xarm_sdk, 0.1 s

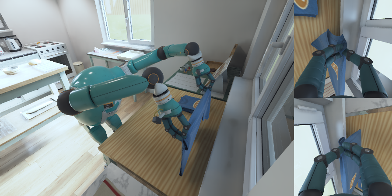R 722 -173 292, 53 -1 -85, -85 2 -53, 0, tips 0 -5 145, 12 6 145, -12 9 146. L 724 213 292, 52 0 -86, 86 -1 52, 0, tips 0 6 145, 12 -7 146, -12 -8 146. Base. Camera 815 -514 687, -48 68 -56, 83 55 -5
right.set_servo_cartesian([722.0, -173.1, 292.5, -148.2, -0.1, -91.1])
right.set_gripper_position(0)
right.move_thumb(0.0, -5.0, 145.1)
right.move_index(11.5, 6.2, 145.3)
right.move_middle(-11.5, 9.1, 146.4)
left.set_servo_cartesian([723.5, 213.0, 292.0, 148.8, -0.3, 89.3])
left.set_gripper_position(0)
left.move_thumb(0.0, 5.5, 144.8)
left.move_index(11.5, -7.5, 146.1)
left.move_middle(-11.5, -7.8, 146.0)
base.move(0.0, 0.0, 0.0)

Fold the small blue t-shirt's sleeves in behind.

right.set_servo_cartesian([731.1, -172.8, 315.9, -144.4, 0.0, -91.1])
right.move_thumb(0.0, 25.9, 123.1)
right.move_index(11.5, -15.4, 133.4)
right.move_middle(-11.5, -17.4, 132.1)
left.set_servo_cartesian([732.7, 213.3, 314.4, 145.0, -0.3, 89.3])
left.move_thumb(0.0, -24.9, 124.2)
left.move_index(11.5, 17.8, 132.1)
left.move_middle(-11.5, 17.1, 131.8)
base.move(0.0, 0.1, 0.0)
